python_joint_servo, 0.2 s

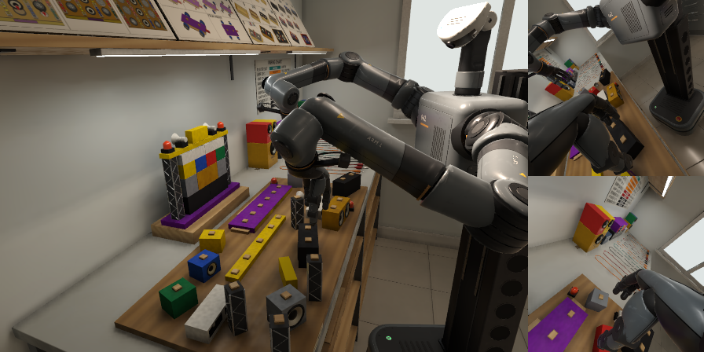R joints 113 56 -106 83 -80 110 -37, 538 -203 208, -1 1 -100, -25 -97 -1, 72, tips 17 3 124, 28 91 125, 6 91 125, -17 92 121. L joints 36 71 -11 104 119 -104 -64, 481 287 183, -1 1 -100, 30 95 0, 63, tips 17 -7 124, 27 -87 125, 6 -87 125, -16 -87 121. Torso joints 629. Base. Camera 539 950 508, 8 -94 -34, -100 -7 -5
right.servo_j([1.970, 0.978, -1.848, 1.442, -1.402, 1.923, -0.644])
right.gripper.move(0.072)
right.move_thumb(0.017, 0.003, 0.124)
right.move_index(0.028, 0.091, 0.125)
right.move_middle(0.006, 0.091, 0.125)
right.move_ring(-0.017, 0.092, 0.121)
left.servo_j([0.635, 1.232, -0.199, 1.812, 2.084, -1.809, -1.110])
left.gripper.move(0.063)
left.move_thumb(0.017, -0.007, 0.124)
left.move_index(0.027, -0.087, 0.125)
left.move_middle(0.006, -0.087, 0.125)
left.move_ring(-0.016, -0.087, 0.121)
torso.move(0.629)
base.move(0.000, 0.000, 0.000)

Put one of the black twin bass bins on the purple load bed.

right.servo_j([1.998, 0.956, -2.024, 1.355, -1.205, 1.895, -0.436])
right.gripper.move(0.073)
right.move_thumb(0.017, 0.002, 0.124)
right.move_index(0.028, 0.092, 0.125)
right.move_middle(0.006, 0.092, 0.125)
left.servo_j([0.843, 1.215, -0.465, 1.738, 2.151, -1.888, -1.388])
left.move_index(0.027, -0.087, 0.124)
left.move_ring(-0.017, -0.087, 0.121)
